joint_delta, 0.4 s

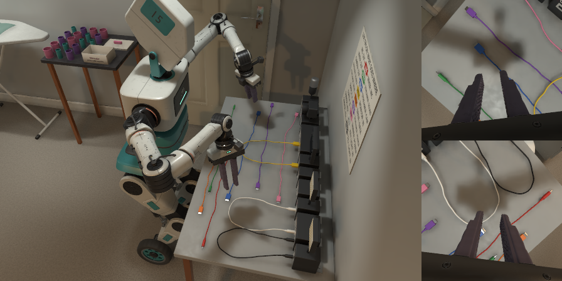R joints 109 57 -98 125 -93 98 -65, 407 -281 167, 19 -22 -96, -76 -65 0, 30. L joints 125 58 -118 125 -89 88 -68, 411 296 164, 19 21 -96, 76 -65 1, 30. Torso joints 285. Base. Camera 538 -1108 1159, -18 72 -68, 97 22 -2

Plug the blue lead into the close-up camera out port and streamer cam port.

R469427490477510515710500 L464509475439474503585500 B500500500
